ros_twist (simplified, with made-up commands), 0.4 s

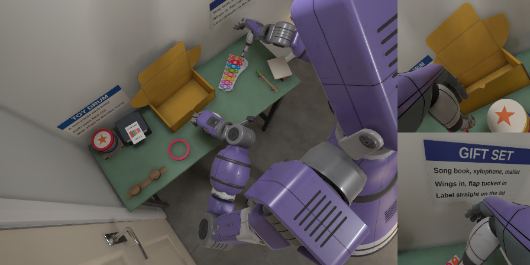R 563 -231 172, 35 36 -87, 82 -57 9, 96, tips 15 -15 121, 21 109 122, 4 109 124, -12 110 120. L 418 106 138, 28 8 -96, -95 -12 -28, 32, tips 15 -23 125, 21 -70 125, 5 -71 125, -13 -71 122. Base. Camera 141 299 1065, 28 -15 -95, -69 -72 -8

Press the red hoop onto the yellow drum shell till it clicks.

right_twist: {linear: {x: 0.000, y: 0.000, z: 0.000}, angular: {x: 0.00, y: 0.00, z: 0.00}}
right_gripper: {position: 0.096}
right_thumb: {thumb_x: 0.000, thumb_y: 0.000, thumb_z: 0.000}
right_index: {index_x: 0.000, index_y: 0.000, index_z: 0.000}
right_middle: {middle_x: 0.000, middle_y: 0.000, middle_z: 0.000}
right_ring: {ring_x: 0.000, ring_y: 0.000, ring_z: 0.000}
left_twist: {linear: {x: 0.069, y: 0.186, z: -0.076}, angular: {x: -0.22, y: 0.33, z: 0.36}}
left_gripper: {position: 0.032}
left_thumb: {thumb_x: 0.000, thumb_y: 0.000, thumb_z: 0.000}
left_index: {index_x: 0.000, index_y: 0.000, index_z: 0.000}
left_middle: {middle_x: 0.000, middle_y: 0.000, middle_z: 0.000}
left_ring: {ring_x: 0.000, ring_y: 0.000, ring_z: 0.000}
cmd_vel: {linear: {x: 0.000, y: 0.000}, angular: {z: 0.000}}
